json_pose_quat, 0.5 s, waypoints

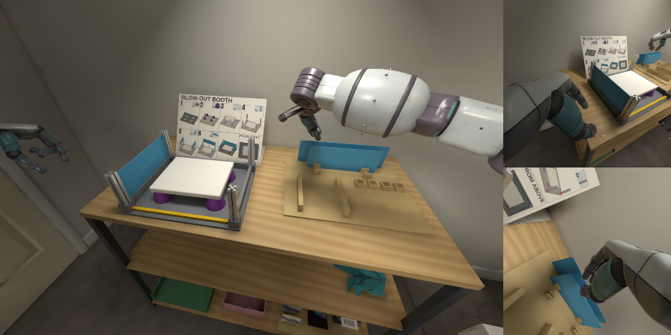R 877 -359 193, -2 -52 -86, 100 -9 3, 14, tips 21 41 153, 29 75 154, 6 75 154. L 824 522 189, -28 -50 -82, -87 49 0, 25, tips 22 -26 154, 22 -90 155, 9 -54 93. Base. Head -9 36. Camera 233 -13 534, 80 -12 -59, -15 -99 0
{"right": {"position": [0.877, -0.359, 0.193], "rotation": [0.191, 0.715, 0.646, -0.189], "gripper": 0.014, "thumb": [0.021, 0.041, 0.153], "index": [0.029, 0.075, 0.154], "middle": [0.006, 0.075, 0.154]}, "left": {"position": [0.824, 0.522, 0.189], "rotation": [0.256, 0.484, -0.823, 0.150], "gripper": 0.025, "thumb": [0.022, -0.026, 0.154], "index": [0.022, -0.090, 0.155], "middle": [0.009, -0.054, 0.093]}, "base": [0.000, 0.000, 0.000], "head": [-0.150, 0.629]}

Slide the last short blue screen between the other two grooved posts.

{"right": {"position": [0.869, -0.483, 0.136], "rotation": [0.176, 0.774, 0.571, -0.210], "thumb": [0.021, 0.041, 0.154], "index": [0.030, 0.075, 0.155], "middle": [0.006, 0.075, 0.155]}, "left": {"thumb": [0.021, -0.026, 0.154], "middle": [0.008, -0.054, 0.093]}, "head": [-0.153, 0.629]}
